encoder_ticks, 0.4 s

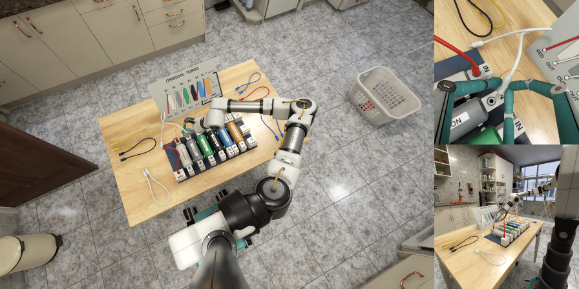R joints 73 57 -91 111 -116 40 -61, 554 -75 120, 45 46 -77, 57 -81 -14, 8, tips 0 -14 199, 4 7 197, -5 7 196. Torso joints 382. Base. Camera 46 -33 1121, 32 -15 -93, -44 -90 0
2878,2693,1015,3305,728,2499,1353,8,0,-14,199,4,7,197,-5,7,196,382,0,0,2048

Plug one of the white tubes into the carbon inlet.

2783,2738,1029,3325,568,2293,1304,0,0,1,193,-6,-4,191,6,-4,191,382,0,0,2048
